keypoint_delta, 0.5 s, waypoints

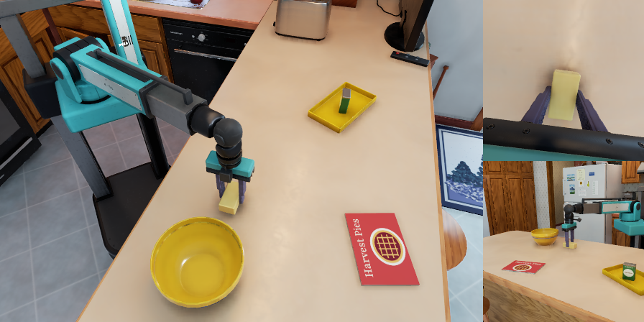R -44 846 614, 0 100 0, 95 0 -31, 52. Camera 877, -1 74 67, 100 2 0

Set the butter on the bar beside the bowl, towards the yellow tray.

R500508500504499499496500502
